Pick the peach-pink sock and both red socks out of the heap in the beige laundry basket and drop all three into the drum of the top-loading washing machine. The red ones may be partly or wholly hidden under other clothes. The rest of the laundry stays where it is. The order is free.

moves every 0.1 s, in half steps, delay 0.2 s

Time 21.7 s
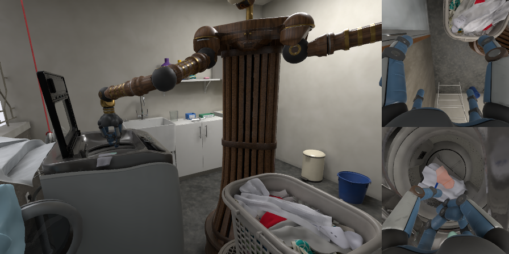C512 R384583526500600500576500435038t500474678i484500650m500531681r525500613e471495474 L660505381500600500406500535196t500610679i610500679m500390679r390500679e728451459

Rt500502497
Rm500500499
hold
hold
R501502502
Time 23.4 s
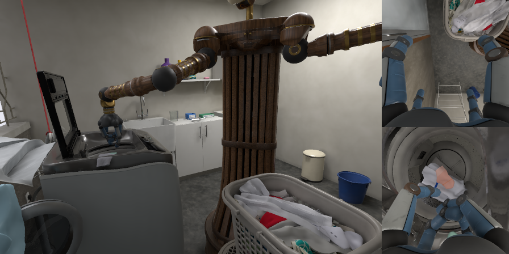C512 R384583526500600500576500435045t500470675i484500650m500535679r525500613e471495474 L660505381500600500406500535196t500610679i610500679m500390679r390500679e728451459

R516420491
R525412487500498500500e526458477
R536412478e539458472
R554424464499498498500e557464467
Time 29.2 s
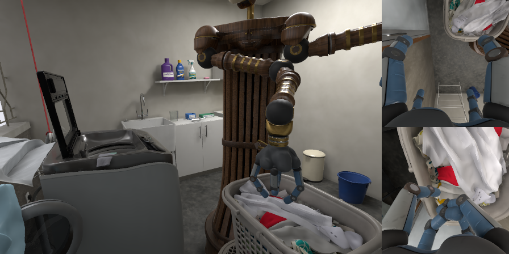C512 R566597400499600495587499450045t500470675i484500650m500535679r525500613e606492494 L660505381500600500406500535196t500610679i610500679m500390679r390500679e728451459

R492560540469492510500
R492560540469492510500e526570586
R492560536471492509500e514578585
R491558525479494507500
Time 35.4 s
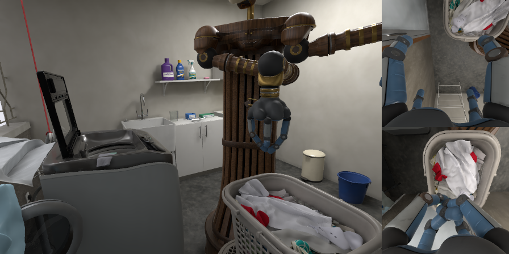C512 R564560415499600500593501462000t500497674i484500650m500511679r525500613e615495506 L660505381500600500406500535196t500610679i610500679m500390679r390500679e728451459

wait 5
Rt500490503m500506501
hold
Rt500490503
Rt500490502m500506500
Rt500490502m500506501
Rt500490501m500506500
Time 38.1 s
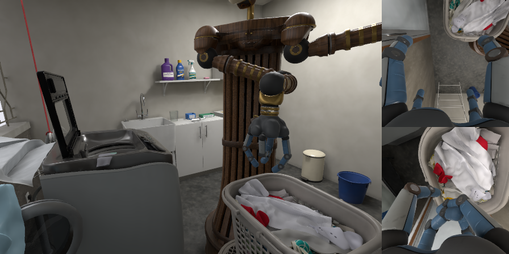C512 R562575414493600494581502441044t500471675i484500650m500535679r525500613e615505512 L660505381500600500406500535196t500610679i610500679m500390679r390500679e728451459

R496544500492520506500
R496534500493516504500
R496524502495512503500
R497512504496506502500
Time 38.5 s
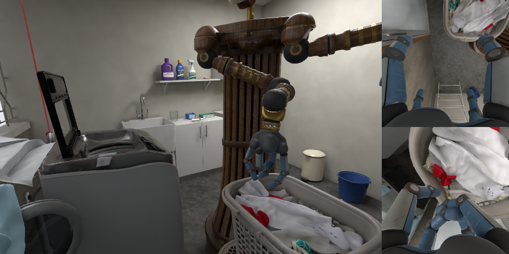C512 R560588413485598489567501425044t500471675i484500650m500535679r525500613e614512516 L660505381500600500406500535196t500610679i610500679m500390679r390500679e728451459

R499502503
hold
hold
R498512508496496505500
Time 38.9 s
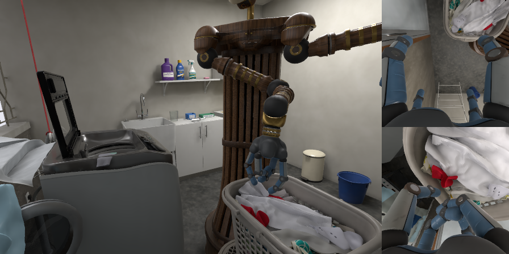C512 R560593412482598487561500421044t500471675i484500650m500535679r525500613e614514517 L660505381500600500406500535196t500610679i610500679m500390679r390500679e728451459

R497530515490494510500
R495542521485492515500
R498548522484490517500e489564569
R497556524484490520500
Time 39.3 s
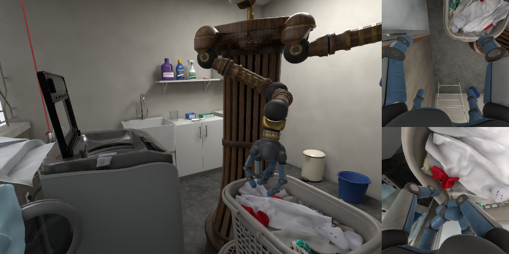C512 R560597414478596481563500423044t500471675i484500650m500535679r525500613e614518522 L660505381500600500406500535196t500610679i610500679m500390679r390500679e728451459

R493560522481490519500
R491558514485492515500
R489554506491494509500
R486552496
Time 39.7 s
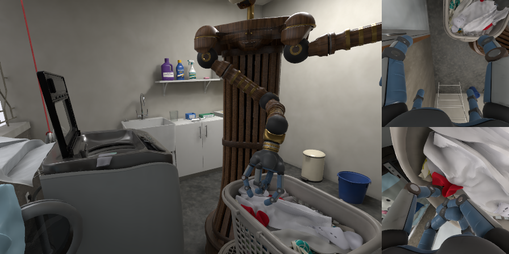C512 R558610418467589468569500428044t500471675i484500650m500535679r525500613e611532538 L660505382500600500406500535196t500610679i610500679m500390679r390500679e728451459

R484550491498500501500e475526486
R488542491
R489532492
R490526494
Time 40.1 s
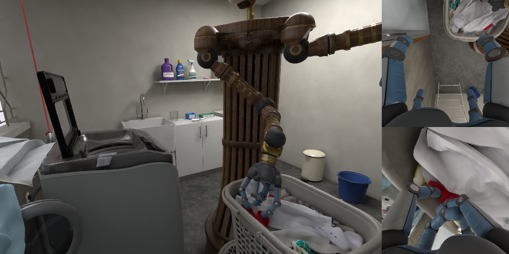C512 R556620416464587465570500429044t500471675i484500650m500535679r525500613e606539540 L660505381500600500406500535196t500610679i610500679m500390679r390500679e728451459

R491524496
R495514498
hold
hold
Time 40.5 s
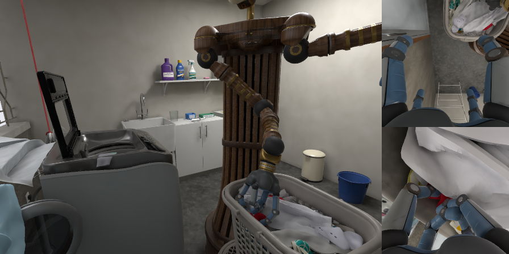C512 R554628414464587465570500429044t500471675i484500650m500535679r525500613e603542537 L660505381500600500406500535196t500610679i610500679m500390679r390500679e728451459

hold
Rt500502501m500498500
Rt500505504m500494500
Rt500505504
Rt500505504m500494501
Rt500506502m500494500
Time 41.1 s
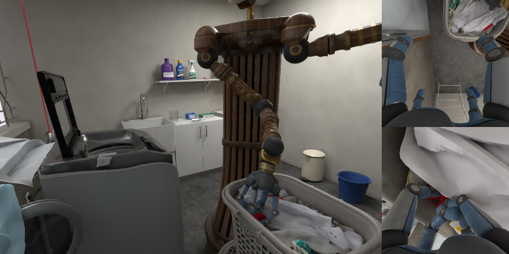C512 R554628414464587465570500429041t500472676i484500650m500533679r525500613e602542537 L660505381500600500406500535196t500610679i610500679m500390679r390500679e728451459

Rt500510499m500494500
Rt500513497m500494500
Rt500515495m500494500
Rt500516494m500494500
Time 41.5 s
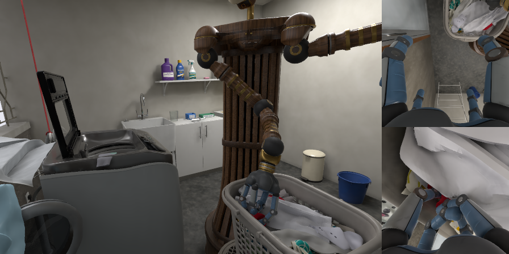C512 R554628414464587465570500429029t500478680i484500650m500527680r525500613e602542537 L660505381500600500406500535196t500610679i610500679m500390679r390500679e728451459

Rt500511495m500494500
Rm500493499
Rt500504497m500492498
Rm500490497
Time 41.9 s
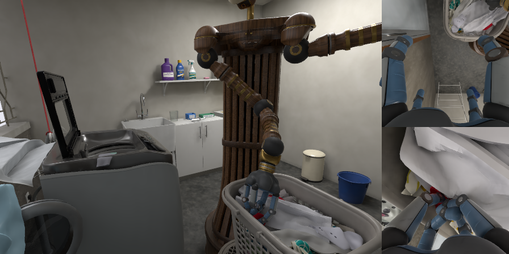C512 R554628414464587465570500429007t500496675i484500650m500522681r525500613e602542537 L660505381500600500406500535196t500610679i610500679m500390679r390500679e728451459

Rm500489496
R499496503m500489495
R502488508m500488495
R509474513
R514460517
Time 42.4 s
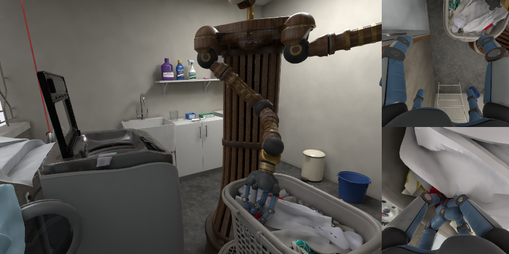C512 R554628414464587465570500429005t500495675i484500650m500520682r525500613e603542537 L660505381500600500406500535196t500610679i610500679m500390679r390500679e728451459

R518450520m500488494e518486520
R518446520m500487494
R517442518
R513436516506498494500
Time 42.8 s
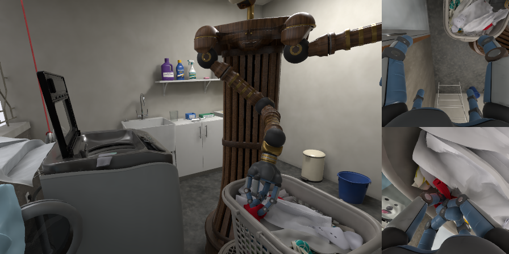C512 R557618418465587465570500429004t500495675i484500650m500519682r525500613e606540542 L660505381500600500406500535196t500610679i610500679m500390679r390500679e728451459

R509428513510498490500
R504418507516498487500e529446457
R500410504521496484500e524438439
R497406504522496481500e523428429
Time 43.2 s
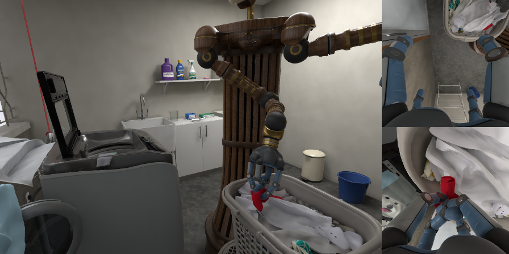C512 R560604421470590469571499430004t500495675i484500650m500519682r525500613e613532543 L660505381500600500406500535196t500610679i610500679m500390679r390500679e728451459

R496404502522496481500e518422424
R496404502520496482500e511422424
R496404502520496482500e506418422
R496408502520498482500e498424424
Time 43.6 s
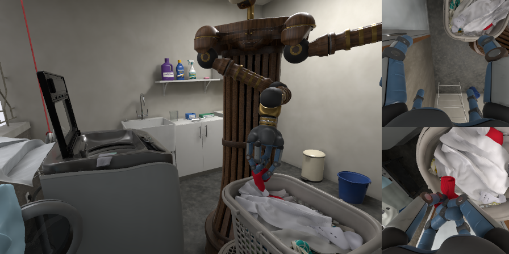C512 R561583421483597482574500433004t500495675i484500650m500519682r525500613e618517530 L660505381500600500406500535196t500610679i610500679m500390679r390500679e728451459

R496416502518498483500
R496430502515498485500
R496444502512498489500
R499468503508498494500
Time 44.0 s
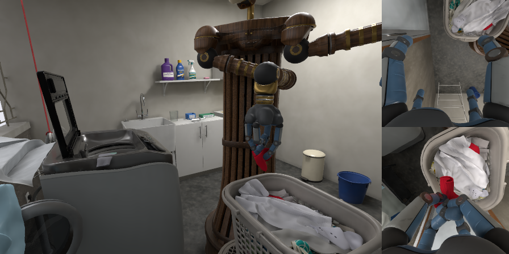C512 R561565422496600495575500434004t500495675i484500650m499519682r525500613e619501516 L660505381500600500406500535196t500610679i610500679m500390679r390500679e728451459

R499490503
hold
hold
hold
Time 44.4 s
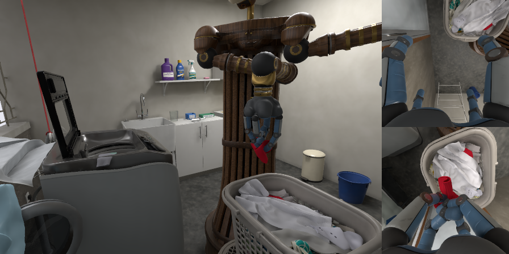C512 R561559422500600499576500435004t500495675i484500650m499519682r525500613e618494510 L660505381500600500406500535196t500610679i610500679m500390679r390500679e728451459

hold
R499500503
hold
hold
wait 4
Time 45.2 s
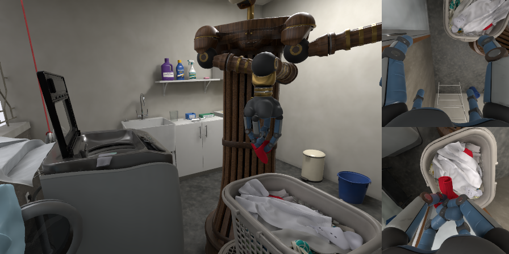C512 R561559422500600500576500435004t500495675i484500650m499519682r525500613e618494510 L660505381500600500406500535196t500610679i610500679m500390679r390500679e728451459

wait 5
R481492515
R460484526
R442480536e492504489
R431476541e487508484
R421472547
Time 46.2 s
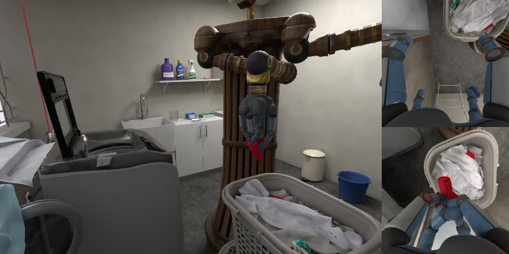C512 R556557425500600499576499435004t500495675i484500650m499519682r525500613e618494510 L660505381500600500406500535196t500610679i610500679m500390679r390500679e728451459

R416470552
R415468553e487470468
R413468554503500501500e485454460
R413468554
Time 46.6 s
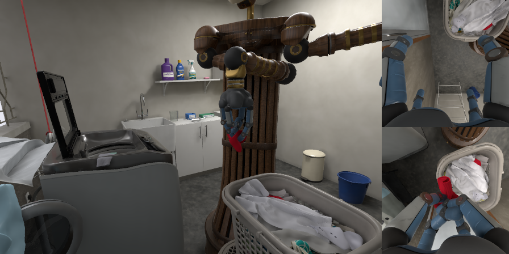C512 R538551436500600499576499435004t500495675i484500650m499519682r525500613e615494506 L660505381500600500406500535196t500610679i610500679m500390679r390500679e728451459

R410470553
R410468553e469454451
R410468553e465448448
R411468554e456466447
